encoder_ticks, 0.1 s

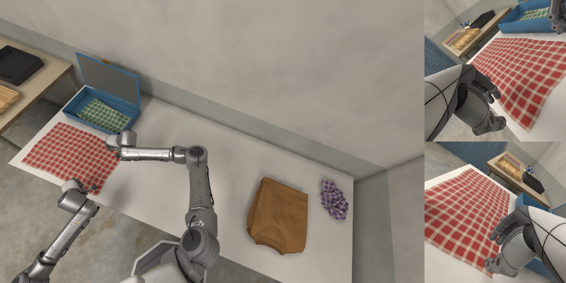R joints 55 46 -62 90 53 -49 32, 750 -163 892, 0 6 -100, 88 47 2, 34, tips 14 25 134, 25 76 135, 6 76 135, -11 77 131. L joints 40 23 -52 107 10 -95 74, 640 60 893, 3 -4 -100, -98 -18 -2, 34, tips 14 -25 134, 25 -76 135, 6 -76 135, -11 -77 132. Torso joints 756. Base. Camera 123 -185 1982, 30 -38 -87, -60 -79 14
2675,2566,1338,3071,2652,1492,2413,34,14,25,134,25,76,135,6,76,135,-11,77,131,2502,2311,1458,3262,2163,967,2892,34,14,-25,134,25,-76,135,6,-76,135,-11,-77,132,756,0,0,2048

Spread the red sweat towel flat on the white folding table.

2683,2552,1323,3001,2707,1539,2330,34,15,26,134,25,76,135,6,76,135,-11,77,131,2498,2283,1437,3217,2137,991,2915,34,15,-25,134,25,-75,135,6,-76,135,-11,-76,132,757,0,0,2048
